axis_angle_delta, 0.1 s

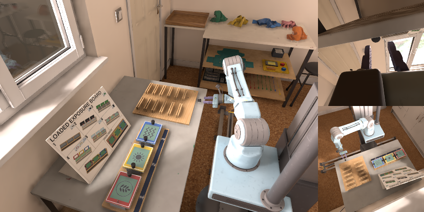R 289 -491 755, 98 2 -20, -2 100 -1, 35. Base. Camera 244 689 1665, 24 -72 -65, -95 -30 -1

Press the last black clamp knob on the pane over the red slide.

position: 0.7 0.0 -0.5
